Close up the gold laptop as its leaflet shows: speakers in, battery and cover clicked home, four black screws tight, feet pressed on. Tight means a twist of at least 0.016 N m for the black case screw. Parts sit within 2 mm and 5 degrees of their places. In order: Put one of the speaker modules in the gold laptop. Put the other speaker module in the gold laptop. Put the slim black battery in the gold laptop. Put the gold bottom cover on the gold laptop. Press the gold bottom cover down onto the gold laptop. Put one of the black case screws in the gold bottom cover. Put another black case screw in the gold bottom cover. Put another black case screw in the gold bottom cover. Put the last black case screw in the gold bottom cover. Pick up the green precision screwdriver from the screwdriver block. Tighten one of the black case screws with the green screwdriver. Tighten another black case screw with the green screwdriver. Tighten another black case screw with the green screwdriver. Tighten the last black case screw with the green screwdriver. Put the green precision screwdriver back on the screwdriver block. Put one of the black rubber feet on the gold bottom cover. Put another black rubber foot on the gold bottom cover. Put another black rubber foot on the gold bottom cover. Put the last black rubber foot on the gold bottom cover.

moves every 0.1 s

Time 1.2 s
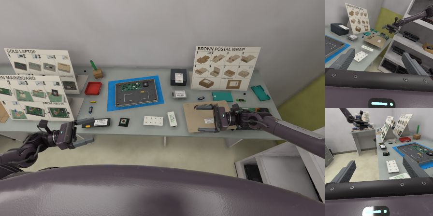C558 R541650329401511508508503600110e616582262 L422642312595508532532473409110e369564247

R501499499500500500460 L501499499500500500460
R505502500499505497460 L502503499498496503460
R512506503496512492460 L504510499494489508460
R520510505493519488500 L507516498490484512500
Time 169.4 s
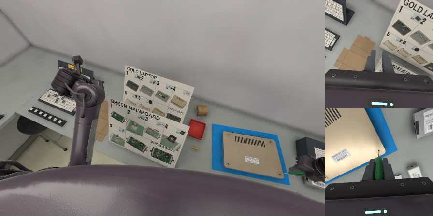C558 R651675271500600500576500435017e629549226 L426623354500583556600500500014e431622256

R499502499500559500500
R499501499499559500500
R499501499499558500500
R498501498500558499500
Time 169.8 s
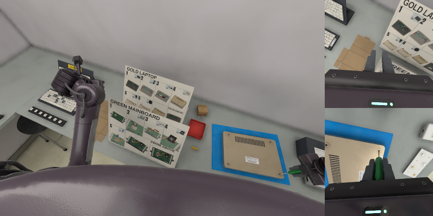C558 R651676271500600500497500400017e629549226 L426623354500583556600500500014e431622255

R498501498500558499500
R499501498500558500500
R499501499500559500500
R498501499500554500500
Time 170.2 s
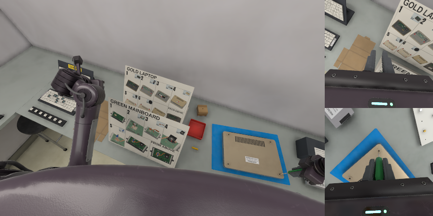C558 R651676270500600500420500440017e629549226 L426623354500583556600500500014e431622256

R499501499500533500500
R499501499500512500500
hold
hold
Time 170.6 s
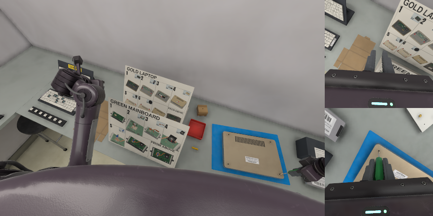C558 R651676270500600500410500457017e629549226 L426623354500583556600500500014e431622255

R499501499500521500500
R498501499500543500500
R498501499500550500500
R498501499500551500500
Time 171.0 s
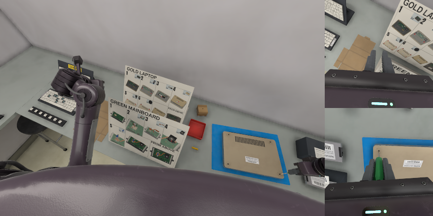C558 R651676270500600500401500517017e629549226 L426623354500583556600500500014e431622255

R498501499500551500500
R498501499500551500500
R499501499500551500500
R499501499500548500500
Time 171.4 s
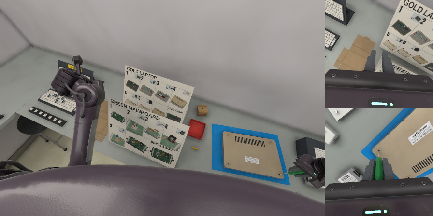C558 R651676270500600500442500581017e629549226 L426623354500583556600500500014e431622255

R499501499500530500500
R499501499500510500500
hold
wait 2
R499498499
